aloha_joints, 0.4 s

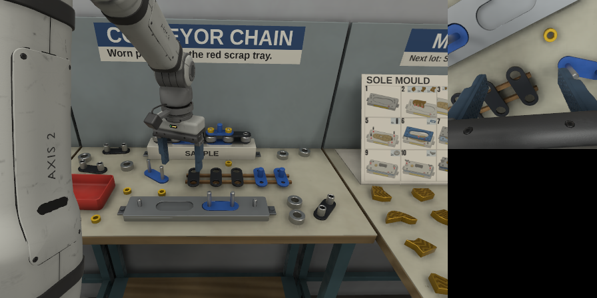R joints 11 15 115 -1 51 10, 498 -86 89, -1 -1 -100, 34 94 -1, 81. Torso joints 422. Camera -73 -183 457, 87 -1 -50, 0 -100 2
[0.190, 0.257, 2.005, -0.012, 0.883, 0.168, 0.74, 0.422]

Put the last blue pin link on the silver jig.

[0.033, 0.373, 1.885, -0.002, 0.883, 0.575, 0.74, 0.422]
